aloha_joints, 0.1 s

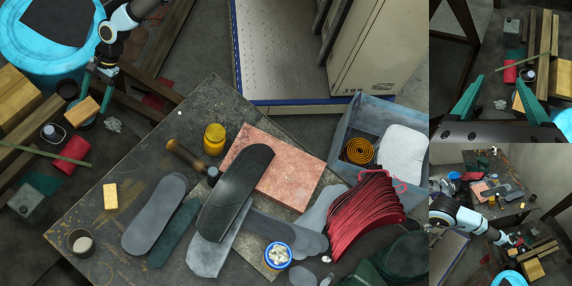R joints 53 63 -19 78 84 30 87, 556 -776 305, 48 -32 -81, -59 -81 -3, 63. Torso joints 417. Camera 1370 -569 1938, -38 8 -92, 6 100 6
[0.919, 1.107, -0.328, 1.368, 1.472, 0.518, 1.517, 0.78, 0.417]

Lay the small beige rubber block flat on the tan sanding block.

[0.907, 1.063, -0.291, 1.360, 1.465, 0.552, 1.467, 0.78, 0.417]
